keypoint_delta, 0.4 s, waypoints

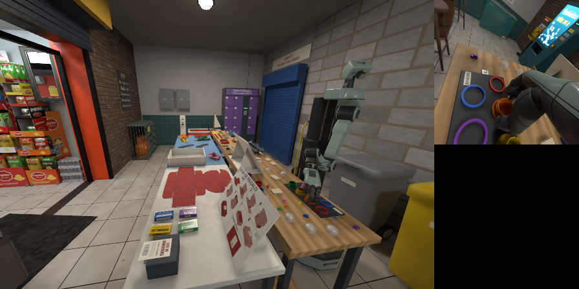R 564 527 728, 0 100 0, -42 0 -91, 42, tips 21 24 149, 31 84 150, 8 85 149, -13 51 69. Base. Camera 565, 1 28 96, 100 -2 0

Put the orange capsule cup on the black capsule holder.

R499501500497500496501500505t500500500i500500500m500500500r500500500 B500500500
